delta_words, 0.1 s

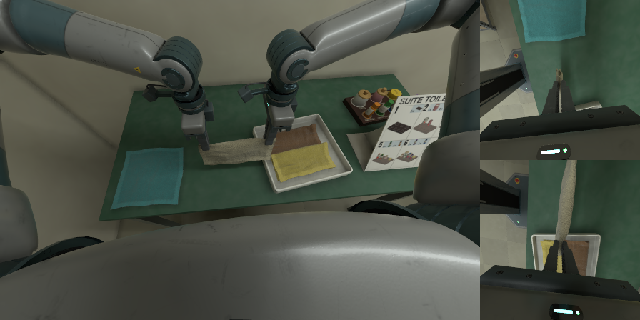R 92 451 302, 0 100 -3, -10 3 99, 10. L -110 452 282, 0 100 -3, -11 3 99, 7. Base. Head -7 63. Camera 650, 0 89 45, 100 0 0

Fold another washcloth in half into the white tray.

R right 46 away 16 tipnear 1 ccw 1 close 5 L right 47 up 1 away 11 tipnear 1 ccw 1 open 1 B500500500
